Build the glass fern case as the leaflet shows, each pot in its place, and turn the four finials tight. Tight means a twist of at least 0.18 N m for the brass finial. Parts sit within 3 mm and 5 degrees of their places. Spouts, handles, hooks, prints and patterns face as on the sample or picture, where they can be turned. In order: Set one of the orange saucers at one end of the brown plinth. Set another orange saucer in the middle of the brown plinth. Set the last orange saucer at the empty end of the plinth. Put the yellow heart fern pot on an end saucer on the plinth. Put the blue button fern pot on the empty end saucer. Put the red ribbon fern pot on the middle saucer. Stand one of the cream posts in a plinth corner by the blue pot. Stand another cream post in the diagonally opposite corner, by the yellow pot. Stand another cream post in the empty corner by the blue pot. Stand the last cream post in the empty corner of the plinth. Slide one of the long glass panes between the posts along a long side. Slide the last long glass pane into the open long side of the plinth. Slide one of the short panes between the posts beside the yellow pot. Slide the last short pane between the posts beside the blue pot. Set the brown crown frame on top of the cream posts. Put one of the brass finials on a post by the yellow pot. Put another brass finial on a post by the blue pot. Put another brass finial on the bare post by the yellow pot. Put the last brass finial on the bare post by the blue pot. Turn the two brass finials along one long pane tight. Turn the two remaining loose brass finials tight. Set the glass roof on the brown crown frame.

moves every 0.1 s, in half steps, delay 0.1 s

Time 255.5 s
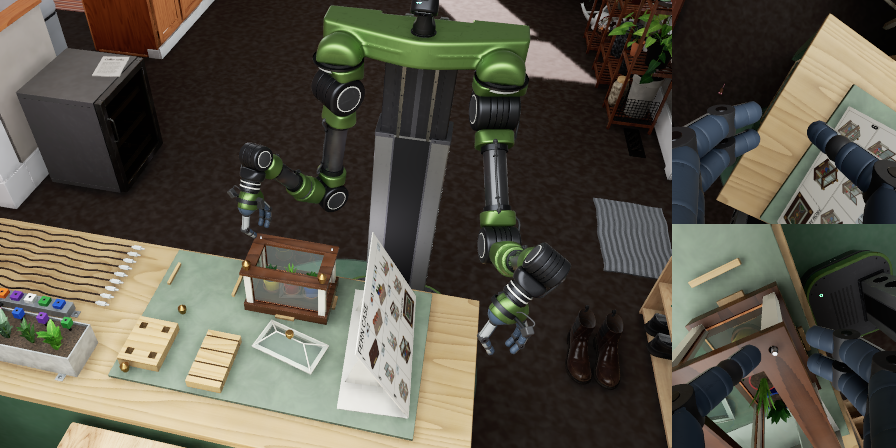C544 R440813579514599501555491583034t500474645i512525647m488525646e497817623 L592781445503598483402499481034t500526645i512475647m488475647e608779526

R459564623511544488500 L415452445496528499500
R467564614511540488500 L435464458497522500500
R472560600511536488500 L455474472499514499500
R480548577508528491500 L474486484500508500500
R486536556505520494500
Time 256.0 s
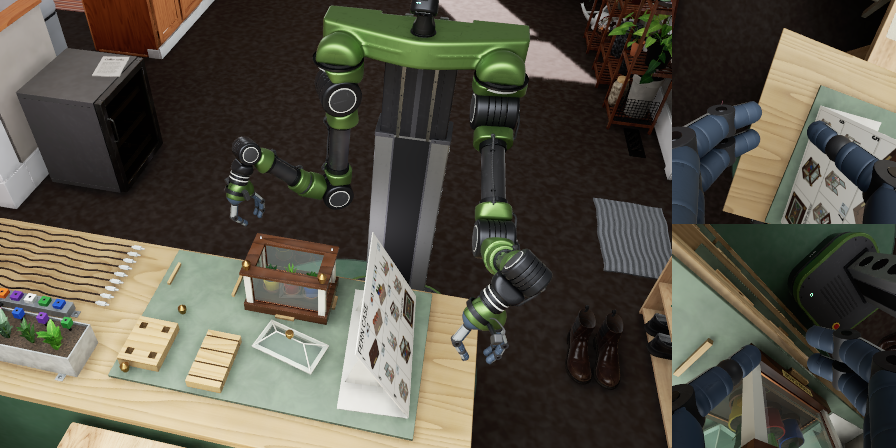C544 R432825601524597502575480563034t500474645i512525647m488525646e502817625 L577773435501598481400500497035t500526645i512475647m488475647e602766518

R493520534
hold
hold
hold
hold
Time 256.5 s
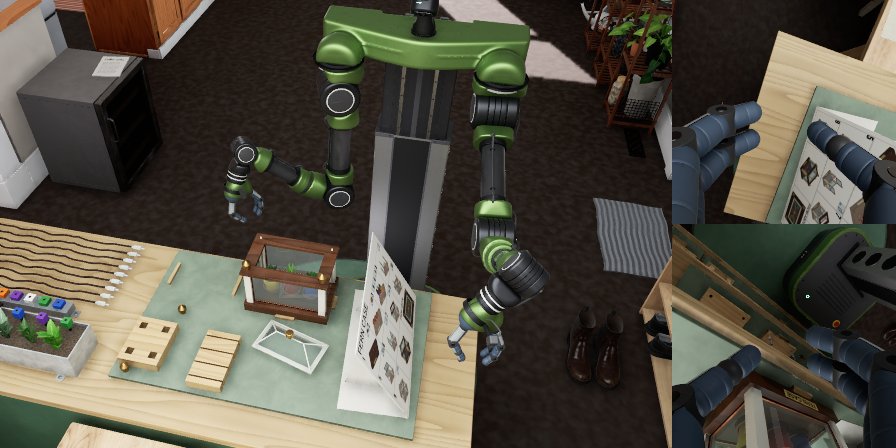C544 R431828607525597502579478558034t500474645i512525647m488525646e503817625 L576772434500598481400500498035t500526645i512475647m488475647e601765518

hold
hold
R501502501 L503502503
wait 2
R501502501 L503500503 B500498499
L503500503 B501490496
B501479492
L493500504499500499500 B502468488
R489508503500500497500 B502459485
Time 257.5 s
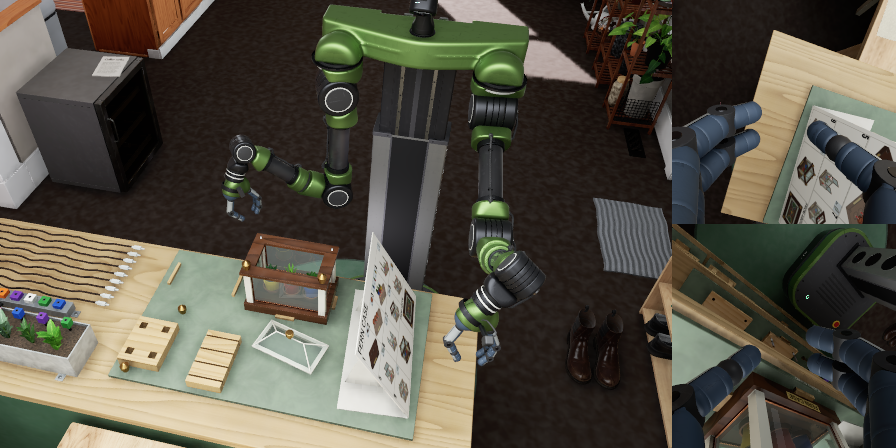C544 R426828609525597502580479556034t500474645i512525647m488525646e495817628 L570773435499598482400499500035t500526645i512475647m488475647e591765518

B502451482
B502445479
B503441477
B503438476
L501500501 B502437476
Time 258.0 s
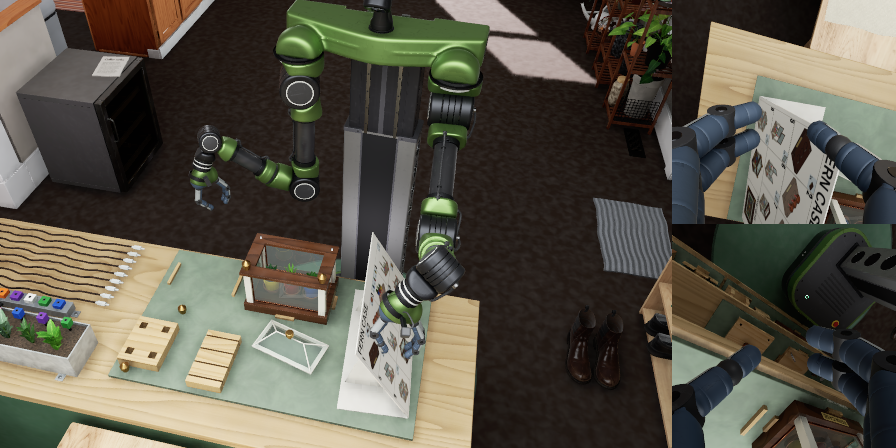C544 R398828623526597500583478551034t500474645i512525647m488525646e472817636 L530773440499598481400500506035t500526645i512475647m488475647e561766521

B502439476
B503442477
B503447479
B502454482
B501463486
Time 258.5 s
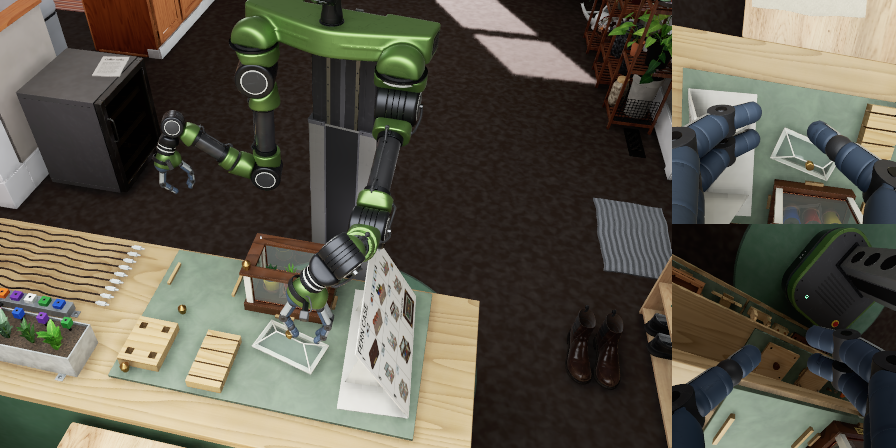C544 R366829644526596498587477543034t500474645i512525647m488525646e440817650 L480772449498598481401501515035t500526645i512475647m488475647e520766527

B501472489
B501482493
B501492497
B502494498
B504486494
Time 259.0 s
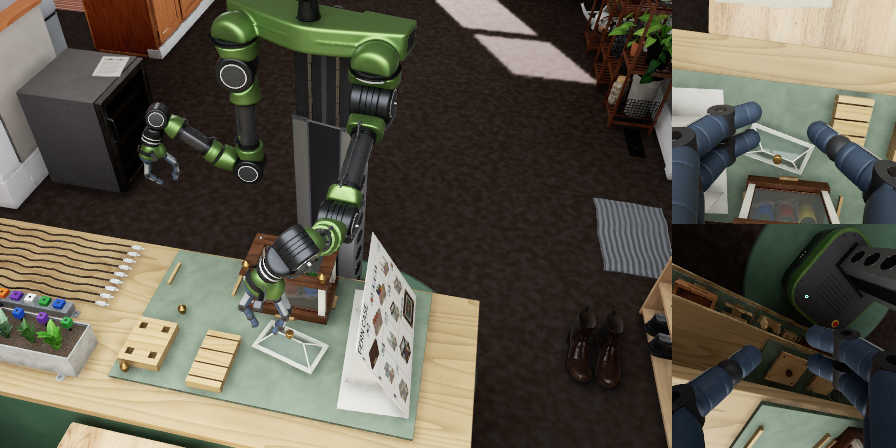C544 R353828653526596497589477540034t500474645i512525647m488525646e428817656 L461772455497598481402500519035t500526645i512475647m488475647e502766531

B507474489
B510463485
B513453482
B514446479
B515441476
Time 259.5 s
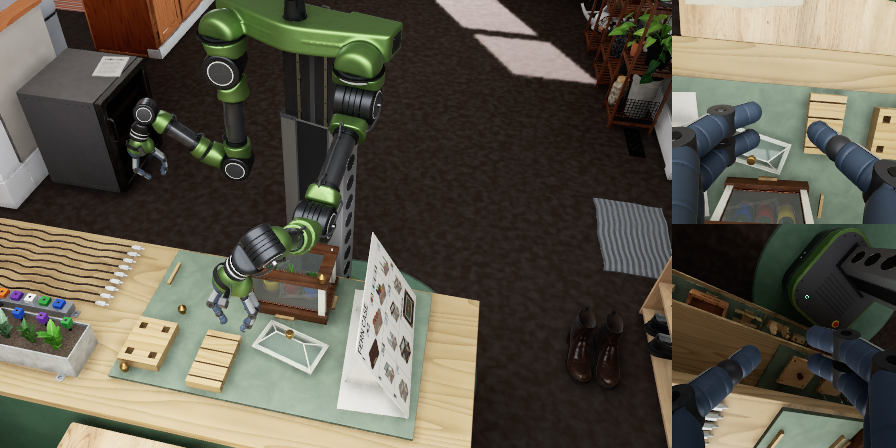C544 R338828661525597496590478536034t500474645i512525647m488525646e412817661 L437773458495598481403500523035t500526645i512475647m488475647e481765533

B516439475
B516439475
B515440476
B514443477
B514448478
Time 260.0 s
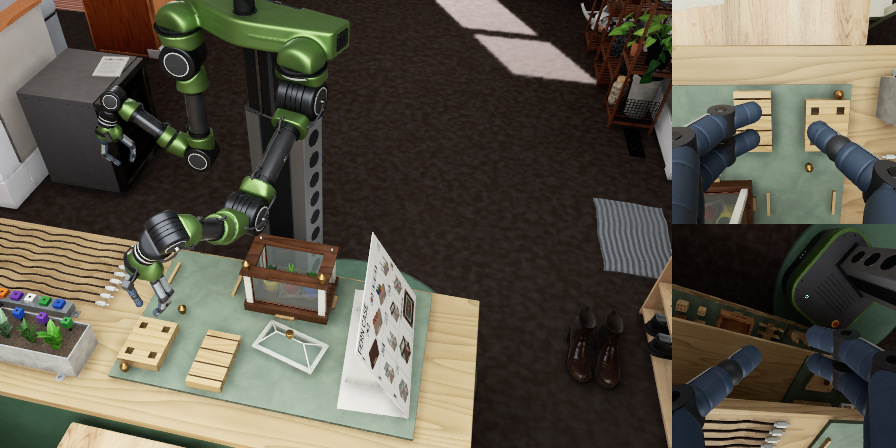C544 R303828683525597493594477527034t500474645i512525647m488525646e375817677 L381773471494598482405500533035t500526645i512475647m488475647e429766542

B512455481
B510463485
B507473489
B504484493
hold
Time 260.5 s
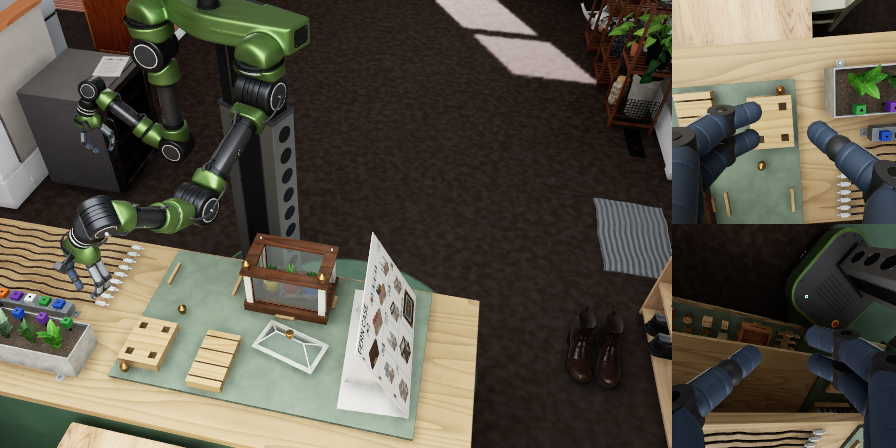C544 R283829697525596492595477522034t500474645i512525647m488525646e358817686 L348773482494598482408501538035t500526645i512475647m488475647e406766548

hold
hold
hold
hold
hold
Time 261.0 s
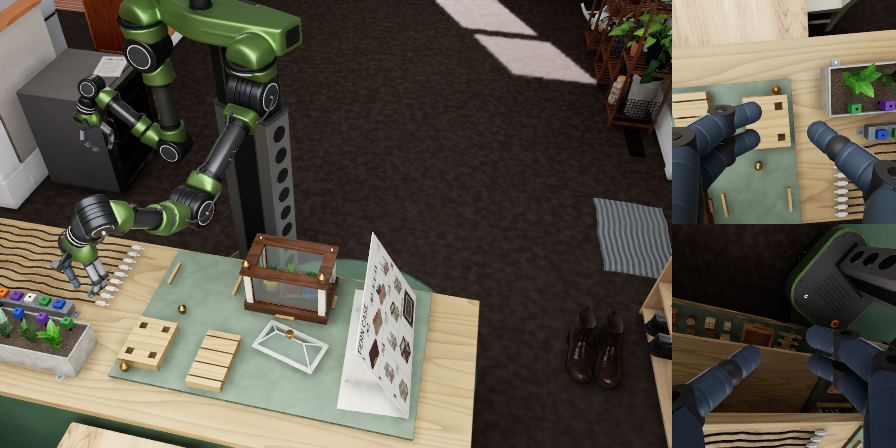C544 R285828698524597492595478521034t500474645i512525647m488525646e360817685 L351772482492598482408500538035t500527645i512475647m488475647e407767548

hold
hold
hold
hold
hold
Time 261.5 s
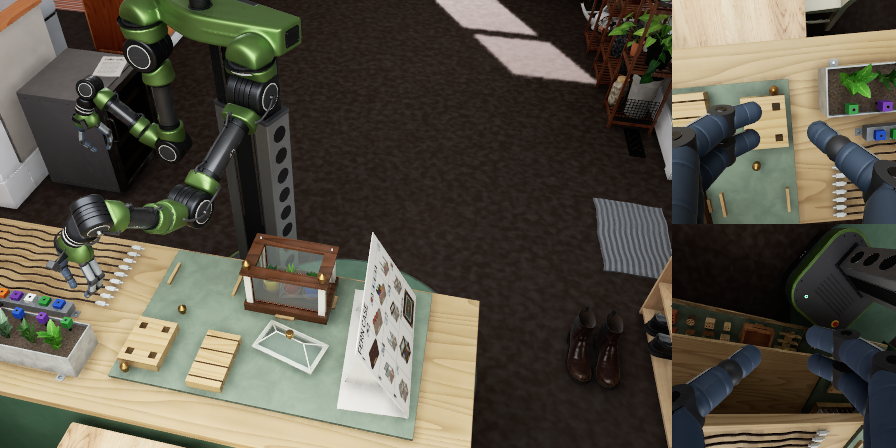C544 R283829698525596492595477521034t500474645i512525647m488525646e359817685 L348773482493598482408501538035t500527645i512475647m488475647e407767548

hold
hold
L509508503
R503500500 L517520502
L524544501
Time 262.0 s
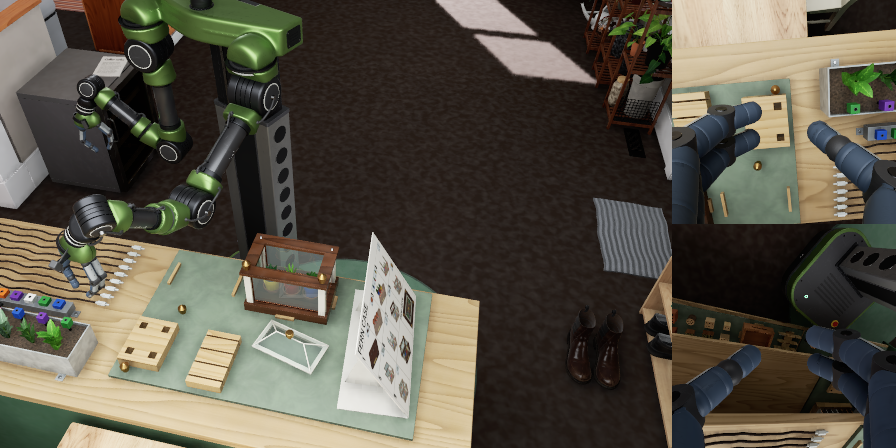C544 R284828698525597492595477521034t500474645i512525647m488525646e359817686 L349773482493598482408500538035t500527645i512475647m488475647e407768548

L527568501499500501500
L524594501
L520614502
L514626505499500501500
L511634505
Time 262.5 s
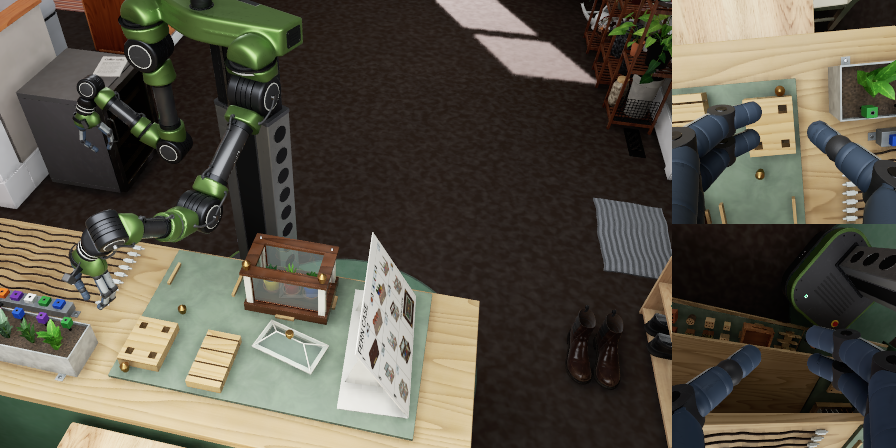C544 R284828697525597492595477521034t500474645i512525647m488525646e359817686 L353789482492598482408500538035t500527645i512475647m488475647e412778554

L507636504
L506638503
L504638501
L503638500
L501636499
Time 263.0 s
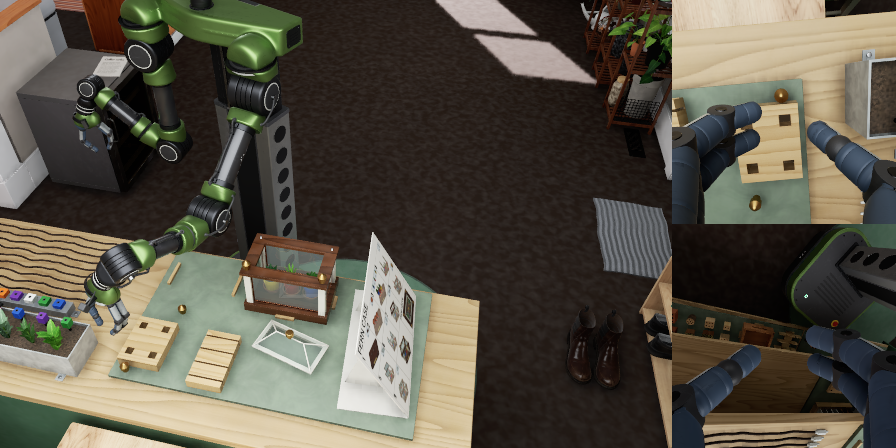C544 R284828698525597492595477521034t500474645i512525647m488525646e359817686 L354813482492598481408500538035t500527645i512475647m488475647e415786559

L501634499500500500500
L501624499
L501610499
L503586500500500500500
L503560500
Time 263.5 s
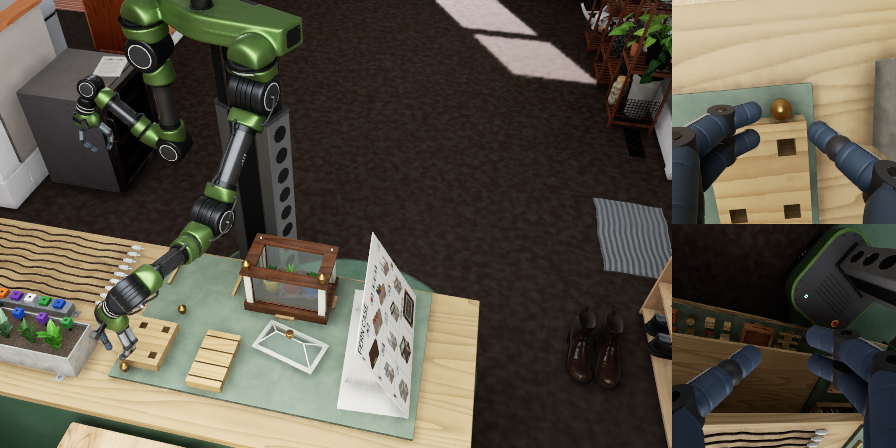C544 R284828698525597492595477521034t500474645i512525647m488525646e359817686 L353840481493598482408500538035t500527645i512475647m488475647e416790562

L503534503
hold
L503506503
hold
hold
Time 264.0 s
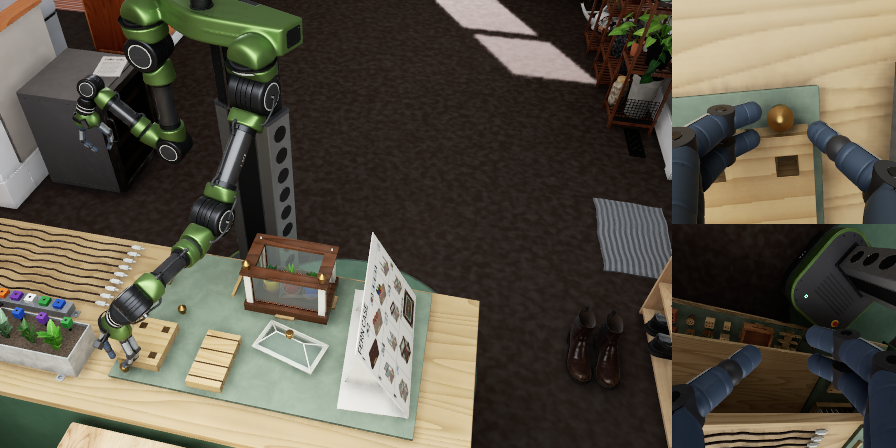C544 R284828698525597492595477521034t500474645i512525647m488525646e359817686 L353847481493598482408500538035t500527645i512475647m488475647e416790562

hold
L503506500
L504512498501500501500
L504524498
L504532498
L503536500
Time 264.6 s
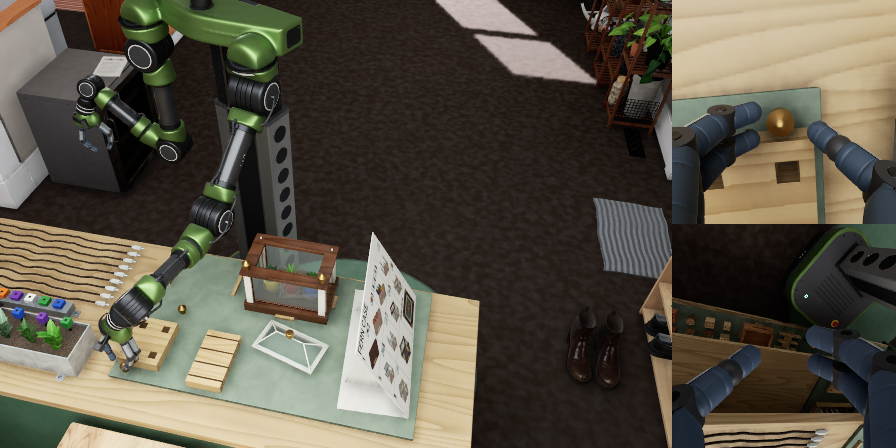C544 R284828698525597492595477521034t500474645i512525647m488525646e359817686 L353850481492598482408500538035t500527645i512475647m488475647e416789561

L503536500
L504528501
L504520501500500500500
hold
hold
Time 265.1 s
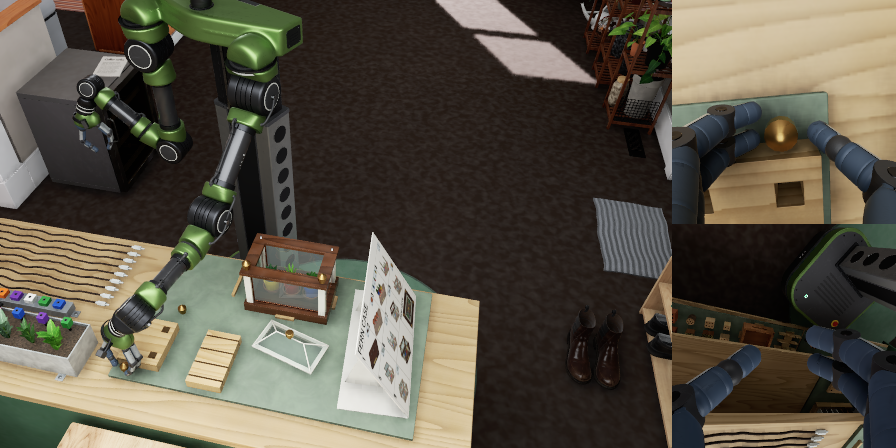C544 R284828698525597492595477521034t500474645i512525647m488525646e359817686 L353856480492598483408500538035t500527645i512475647m488475647e415787560

hold
Lt500496500i500505500m500504500
Lt500495500i500506500m500505500
Lt500495500m500505500
Lt500495500i500506500m500505500
Lt500495500i500506500m500505500
